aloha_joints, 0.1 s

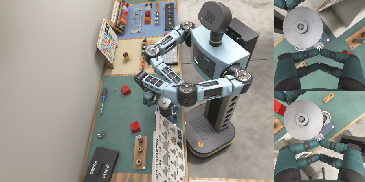R joints 90 -5 -98 97 -95 100 79, 336 52 959, 12 -29 -95, -92 -39 0, 0, tips 19 -8 109, 19 8 110, -19 5 108, -19 -6 108. L joints 96 -7 -107 66 -75 94 93, 439 -33 958, -13 27 -95, 92 38 -1, 0, tips 19 8 109, 19 -9 109, -19 -6 108, -19 6 108. Torso joints 727. Base. Camera 696 677 2124, -14 -59 -80, -89 42 -16
[1.676, -0.117, -1.871, 1.153, -1.318, 1.636, 1.617, 0.00, 0.019, 0.008, 0.109, 0.019, -0.009, 0.109, -0.019, -0.006, 0.108, -0.019, 0.006, 0.108, 1.564, -0.088, -1.705, 1.686, -1.651, 1.752, 1.377, 0.00, 0.019, -0.008, 0.109, 0.019, 0.008, 0.110, -0.019, 0.005, 0.108, -0.019, -0.006, 0.108, 0.727, 0.000, 0.000, 0.000]

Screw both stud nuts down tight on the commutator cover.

[1.659, -0.066, -1.869, 1.083, -1.200, 1.615, 2.019, 0.00, 0.019, 0.008, 0.109, 0.019, -0.008, 0.109, -0.019, -0.005, 0.107, -0.019, 0.006, 0.107, 1.611, -0.020, -1.740, 1.891, -1.757, 1.665, 0.993, 0.00, 0.019, -0.008, 0.109, 0.019, 0.008, 0.109, -0.019, 0.005, 0.107, -0.019, -0.006, 0.107, 0.726, 0.000, 0.000, 0.000]
